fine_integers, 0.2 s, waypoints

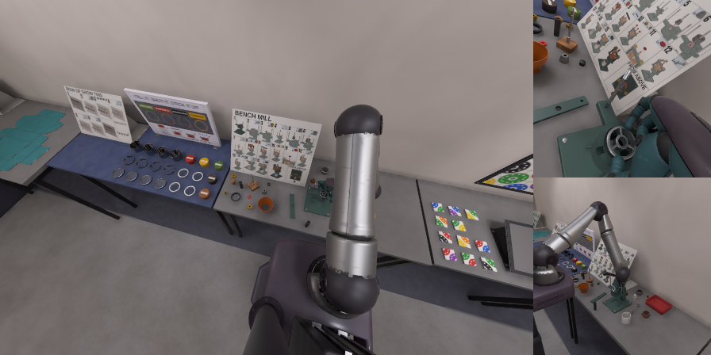R 454 0 923, -10 14 -98, 69 72 3, 24, tips 16 20 106, 16 73 108, 6 45 65, -10 42 57, -22 41 52. Base. Camera 9 172 1716, 50 14 -85, 26 -97 0
45380,-20,92284,-11176,-27748,-1446,2391,1648,2023,10636,1644,7346,10754,611,4483,6469,-1029,4216,5713,-2182,4126,5238,0,0,0

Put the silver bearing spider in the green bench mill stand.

45356,-3,92206,-11174,-27749,-1453,2093,1648,2123,10636,1644,7146,10753,613,4491,6470,-1061,4245,5665,-2126,4044,5218,3,-2,0
